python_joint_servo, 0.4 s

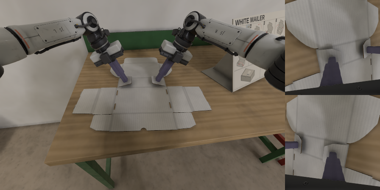R joints 94 17 -92 46 -65 81 -154, 619 -78 28, -2 41 -91, 3 -91 -41, 0. L joints 98 20 -101 53 -58 75 -150, 615 86 28, 1 -41 -91, 2 -91 41, 0. Torso joints 211. Base. Head 0 45. Camera 152 0 383, 71 0 -71, 0 -100 0
right.servo_j([1.636, 0.298, -1.610, 0.810, -1.134, 1.409, -2.686])
right.gripper.move(0.000)
left.servo_j([1.709, 0.355, -1.766, 0.920, -1.018, 1.312, -2.622])
left.gripper.move(0.000)
torso.move(0.211)
base.move(0.000, 0.000, 0.000)
head.move(0.000, 0.786)

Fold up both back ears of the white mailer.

right.servo_j([1.806, 0.320, -1.642, 0.821, -1.179, 1.602, -2.646])
left.servo_j([1.895, 0.362, -1.829, 0.916, -1.028, 1.512, -2.587])
head.move(-0.002, 0.785)
